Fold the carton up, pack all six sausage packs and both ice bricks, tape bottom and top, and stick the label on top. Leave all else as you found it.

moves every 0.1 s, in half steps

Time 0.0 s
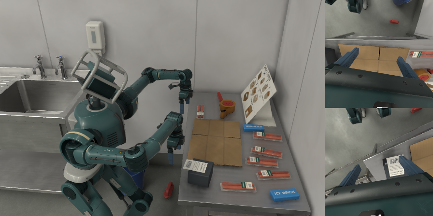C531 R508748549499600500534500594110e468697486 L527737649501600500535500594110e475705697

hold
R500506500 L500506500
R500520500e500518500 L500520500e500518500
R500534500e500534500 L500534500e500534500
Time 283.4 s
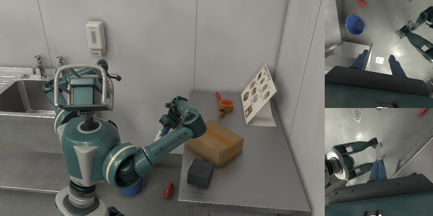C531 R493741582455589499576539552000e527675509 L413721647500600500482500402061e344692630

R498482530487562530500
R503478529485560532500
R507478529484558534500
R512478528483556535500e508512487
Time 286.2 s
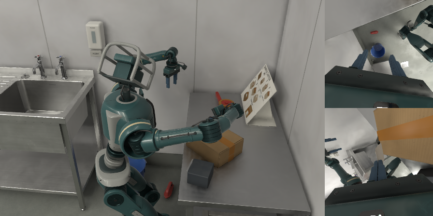C531 R558733604452564560540577450000e543681509 L512721693500600500435500424061e444692712

B511507486
hold
hold
hold
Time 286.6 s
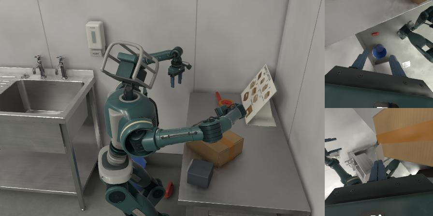C531 R561732603454564561539577449000e543681509 L517721693500600500433500426061e450692714

hold
hold
R498500504500498500500
R496500508
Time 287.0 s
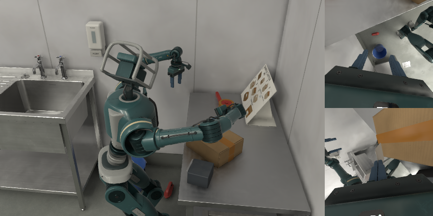C531 R561732603454564561539577449000e544681510 L517721693500600500433500426061e450692714

R495502511500496500500
R494502509
hold
hold
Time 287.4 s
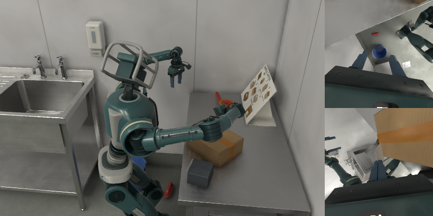C531 R560733605453564560540577450000e544682511 L517721693500600500433500426061e450692714

hold
R499510498
R498522497
R497528495
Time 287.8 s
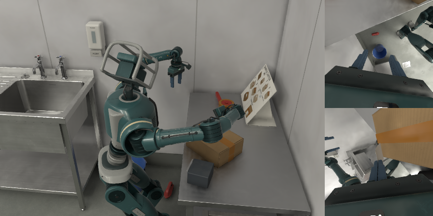C531 R559736605453564560540577450000e544683511 L517721693500600500433500426061e450692714

R498528494
R499532496
R499536498500502500500
R502536499
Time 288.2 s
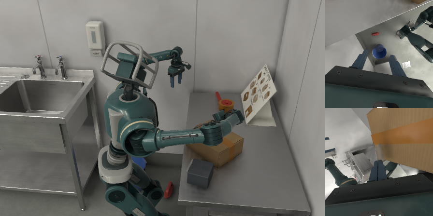C531 R559743604453564561540577449000e545686510 L517721693500600500433500426061e450692714

R504534495
R509534489
R516538480
R519542478
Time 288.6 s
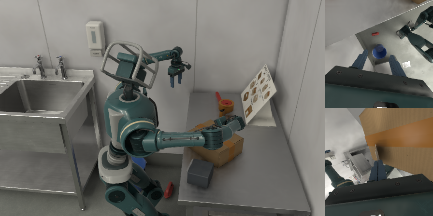C531 R561750601453564561539577449000e546691509 L517721693500600500433500426061e450692714

R517542479
R510538486
R506530491
R502522496e503504508
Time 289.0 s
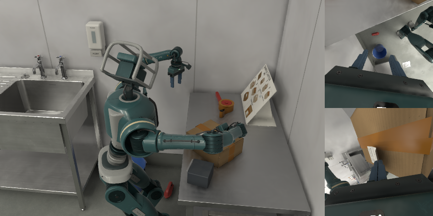C531 R563758598453564561539577450000e546696509 L517721693500600500433500426061e450692714

R502514499500500500513e502502506
R502508499
hold
R500500500
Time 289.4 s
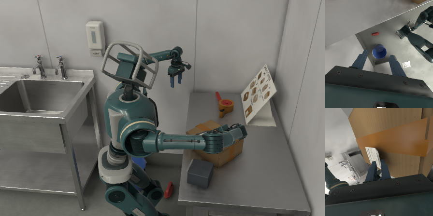C531 R563759598453564561539577450013e546696509 L517721693500600500433500426061e450693714

R500500500
R506498494
R513496484
R519490475
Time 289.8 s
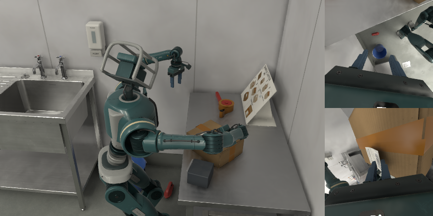C531 R565759596453564561539577449013e546696509 L517721693500600500433500426061e450693714

R520484472
R513488484
hold
R500500500
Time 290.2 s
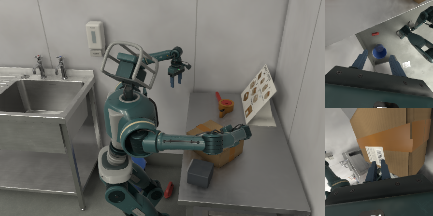C531 R568757593453564561539577449013e546696507 L517721693500600500433500426061e450693714

hold
R497500499499496498513 L502496499498500501460
R492498506498484489500 L515482490496502505460
R484496513497468478500 L533464478492504510460
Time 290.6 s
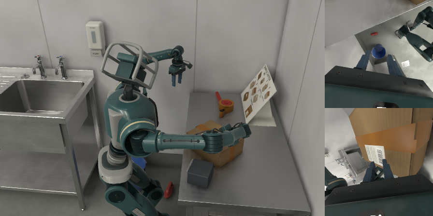C531 R566756594452567556547574452026e546695508 L519718692498600498432497426043e452691714

R477494520496446464500 L559452458488508515466
R471492524492430455500 L580450440483510518500
R470492527491424451500e498452569 L592464425481512518500
R470496527493422450500e493450565 L593486416481512515500
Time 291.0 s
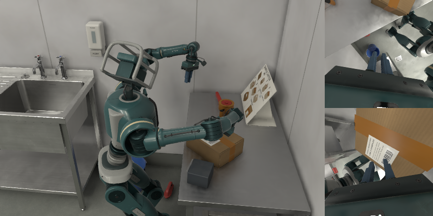C531 R560755599455585528585550485026e547688521 L536709678484598487429480433014e473678707

R470500527493422450500e489454563 L591512416482510512500
R474504529493424450500e485456560 L588532415483508511500
R476510533493424450500e481458558 L583550419484506508500
R474512534494426451500e480460557 L579564421486506507500
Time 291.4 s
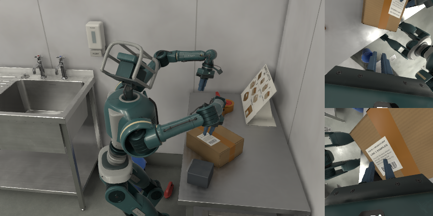C531 R555756605481598504592516536026e543678534 L554716660475594476427466441014e494677695

R469518540494438458500 L571578426489504505500
R467522544496452469500 L564588431492500503500
R477526530499474484500 L556596436494500502500
R491526511501492494500 L552602441
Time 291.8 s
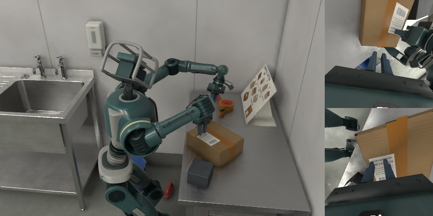C531 R549761612500600499579500562026e540674544 L567735646471591472428460444014e510685683

R500520500 L546608446
R500512500 L536608452
L520594472e522540471
L506576491
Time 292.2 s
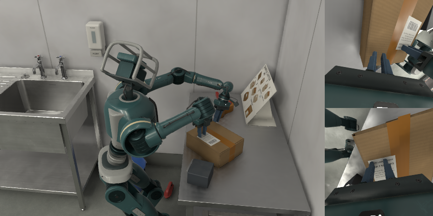C531 R549764612500600500579500562026e540676545 L574756637471592472427460444014e518696673

R500500500 L501554502
L499540503
L501530502
L498536501
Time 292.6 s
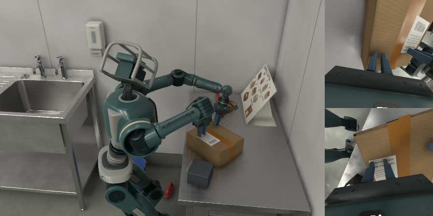C531 R549763612500600500579500561026e540676545 L574760638473592471427461444012e518699673

L498536501
hold
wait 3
R507502503
hold
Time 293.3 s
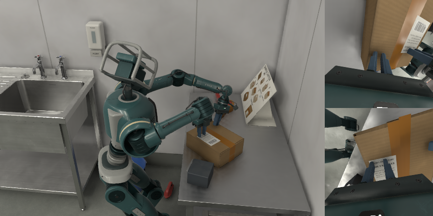C531 R549763612500600500579500561026e540676545 L574760638473592472427461444012e518699673

hold
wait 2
R506506501
R509508496
R516508484
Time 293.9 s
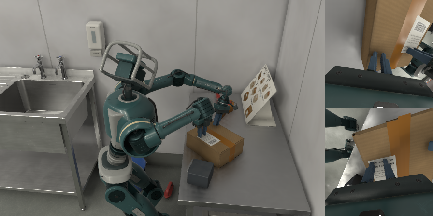C531 R550764612500600500579500561026e541676545 L574760638473592472427461444012e518699673

R529506468
R541508453
R547508445
R549508443
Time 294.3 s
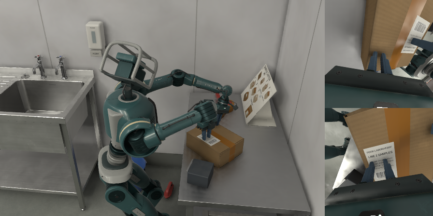C531 R555764605500600501579500561026e543677537 L574760638473592472427461444012e518699673

R548508449 L498534501501500502500
R546506460
R539506476
R532506498
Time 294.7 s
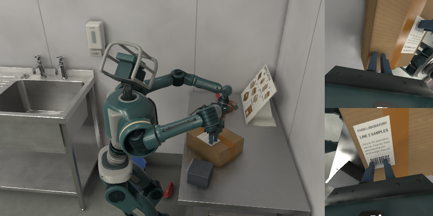C531 R564764596499600500579500561027e544678530 L574760638473592472427461444012e518699673

R520506516
R502508532
R482506545
R466506557
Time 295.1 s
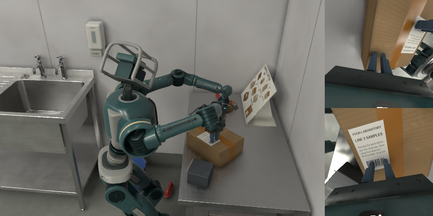C531 R564764600500600499579501561026e544679535 L574760638473592472427461443012e518699673

R461506560
R459506558
R462506554
R467508548
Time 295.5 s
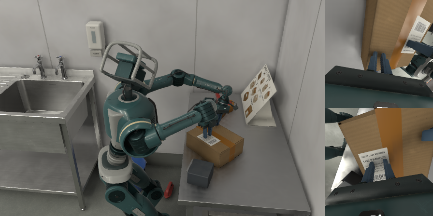C531 R556764611500600499579500561026e542679544 L574760638473592472427461444012e518699673

R479508533
R489508519
hold
hold
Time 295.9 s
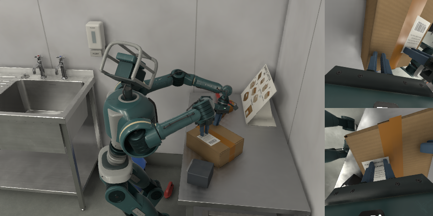C531 R553764615500600499579500562026e541680547 L574760638473592472427461444012e518699673

hold
R501488504 L498516501
R501466504 L500492500
R503436501 L501458502
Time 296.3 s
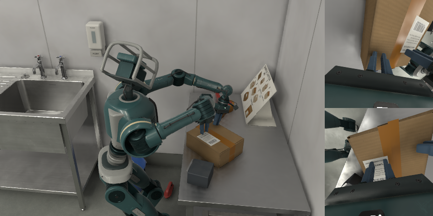C531 R553759615500600500579500562026e541678547 L574759637472592472427461444014e518699673

R504418492500502500540 L498424508502500499540
R522422454497506499540 L478416536503504498540
R541438413496512501540e497458427 L458430567507506496540
R546446392496516501537 L444440583507508493540
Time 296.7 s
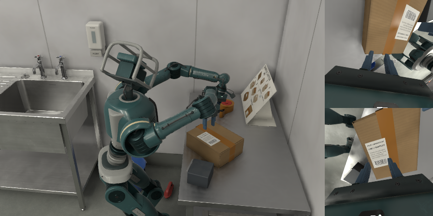C531 R559744603500600498583501556054e539669537 L568743647474594476425465444036e513690680

R540448387496516501500 L436440581507510493540
R531450384497516499500 L430442575509510492537e423462568
R524450381497516499500 L425446571509508492500e417464563
R516452379498516501500 L417452567511508491500
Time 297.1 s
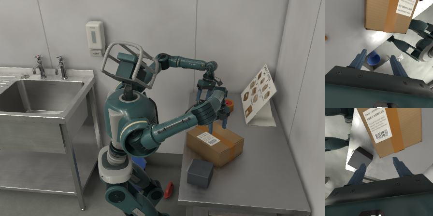C531 R565732578500600497589502546077e536663515 L553731663479596483419474447072e496682696

R510456378498516501500e464482399 L412456563509510489500
R501458375498516501500 L406460558509510489500
R492460376498516501500 L403466553511510488500
R485466376500516500500 L398474546513510484500
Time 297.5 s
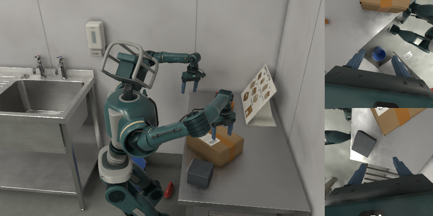C531 R565723552499600497593502536077e527661493 L532723675489599492413486452078e474681708

R476472374500516500500e435512399 L398482539512510482500
R466478376500516500500 L413490529510508486500
R458482379500516500500 L437496518509506489500
R451490379502516499500e429574401 L468500509
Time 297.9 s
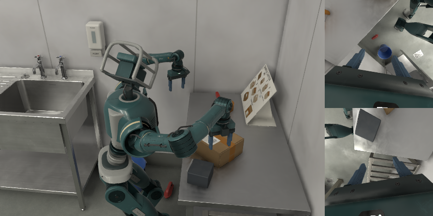C531 R557719526499600499597501525077e513667470 L516721680500600500410500456078e455689714

R445496385503516501500e427588409
R451502408503514501500e434574433
R461504437500510500500e453556459 L500502500
R477502469498506501500
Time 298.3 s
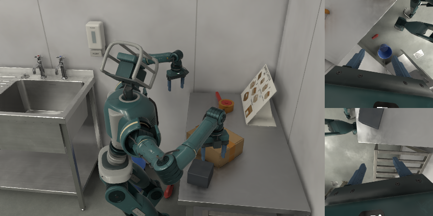C531 R547719509500600501599500516077e499683455 L516721680499600500410499456078e453690714

R493502490
hold
L500500500
hold
hold
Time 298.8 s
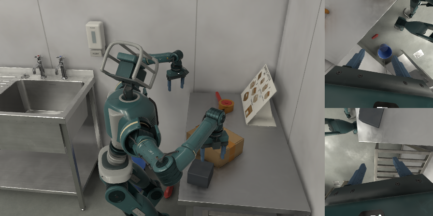C531 R547719508499600500599501515077e498684455 L516721680499600500410499456078e453690714

R499498498
R496498498 L499500498
hold
hold
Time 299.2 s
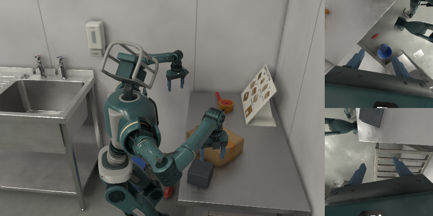C531 R546719508499600500599501515077e498685455 L515721680499600500410499456078e453690714

hold
hold
hold
hold
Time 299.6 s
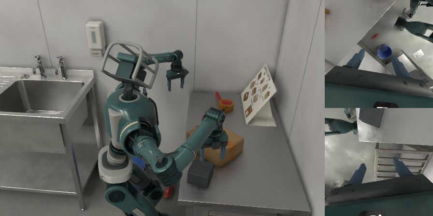C531 R546719508499600500599501515077e498685455 L516721680499600500410499456078e453690714

hold
hold
hold
hold
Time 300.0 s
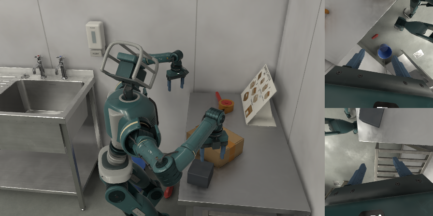C531 R546719508499600500599501515077e498685455 L516721680499600500410499456078e453690714

done
